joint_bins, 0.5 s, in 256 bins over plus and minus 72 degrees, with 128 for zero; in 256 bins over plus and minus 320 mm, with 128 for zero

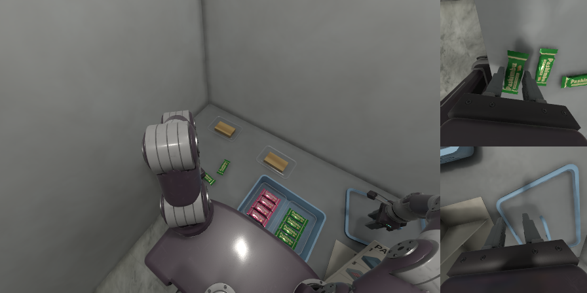R joints 23 59 23 65 -1 33 71, 502 -373 134, 0 -1 -100, 100 -5 0, 38. L joints 45 23 91 66 -9 -1 -139, 224 351 49, 1 0 -100, 97 -23 0, 39. Torso joints 820. Base. Camera 1 42 934, 45 33 -83, 58 -81 0

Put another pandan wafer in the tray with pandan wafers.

128 128 128 128 128 128 128 103 103 96 117 169 153 130 163 102 128 128 128 128
